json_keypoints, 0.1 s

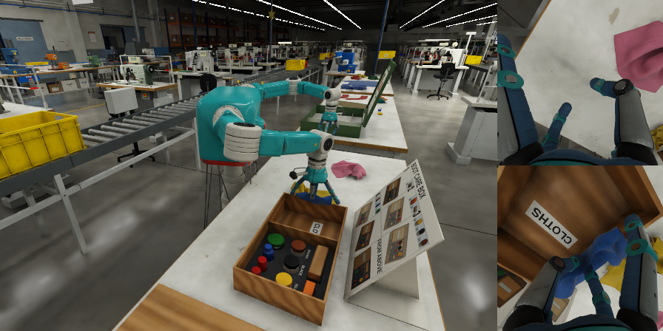R 362 -406 113, 1 0 -100, 33 94 0, 0, tips 0 -4 123, 76 0 122, 0 9 125, -85 0 118. L 513 228 150, 1 0 -100, 94 -34 1, 40, tips 0 27 124, 96 0 109, 0 -27 123, -96 0 109. Base. Camera 220 -1206 616, -10 90 -43, 99 11 -1
{"right": {"points": [361.3, -406.3, 233.4, 359.0, -415.6, 113.4, 365.6, -396.7, 113.5], "thumb": [0.0, -4.0, 122.8], "index": [75.7, 0.0, 122.0], "middle": [0.0, 9.0, 125.4], "ring": [-85.0, 0.0, 117.5]}, "left": {"points": [512.0, 228.0, 270.2, 541.0, 217.8, 150.4, 484.4, 238.1, 150.1], "thumb": [0.0, 26.9, 123.6], "index": [95.7, 0.0, 108.9], "middle": [0.0, -26.7, 123.1], "ring": [-96.2, 0.0, 108.6]}, "base": [0.0, 0.0, 0.000]}

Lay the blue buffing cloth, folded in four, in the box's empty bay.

{"right": {"points": [358.3, -415.4, 224.5, 355.9, -424.9, 104.5, 362.6, -405.9, 104.6], "thumb": [0.0, 8.1, 115.4], "index": [75.4, 0.0, 122.1], "middle": [0.0, -13.4, 110.5], "ring": [-85.7, 0.0, 117.1]}, "left": {"points": [512.2, 228.2, 270.1, 541.3, 218.0, 150.3, 484.5, 238.3, 149.9], "thumb": [0.0, 27.0, 123.6], "index": [96.6, 0.0, 108.4], "middle": [0.0, -26.8, 123.1], "ring": [-95.9, 0.0, 108.7]}}
